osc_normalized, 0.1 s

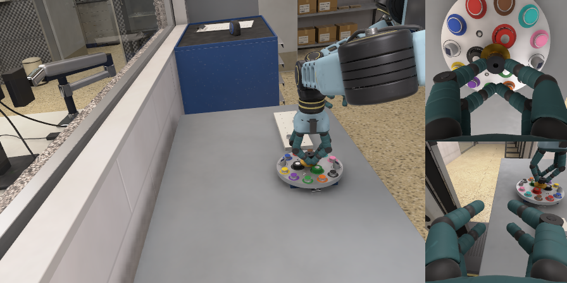R 215 -250 110, -9 96 -27, 100 9 0, 30, tips 19 -23 131, 19 23 131, -19 23 131, -19 -23 131. L 358 8 64, 0 0 -100, -99 12 0, 18, tips 19 17 130, 19 -18 131, -19 -5 127, -19 6 127. Base. Camera 540 767 531, 7 -88 -46, -99 -2 -11

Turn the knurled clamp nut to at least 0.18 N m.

[0.000, 0.000, 0.000, 0.000, 0.000, 0.000, 0.48, 0.000, 0.000, 0.000, 0.000, 0.000, 0.000, 0.000, 0.000, 0.000, 0.000, 0.000, 0.000, 0.021, -0.012, 0.000, 0.001, 0.001, -0.327, 0.94, 0.000, 0.000, 0.000, 0.000, 0.000, 0.000, 0.000, 0.000, 0.000, 0.000, 0.000, 0.000, 0.000, 0.000, 0.000]
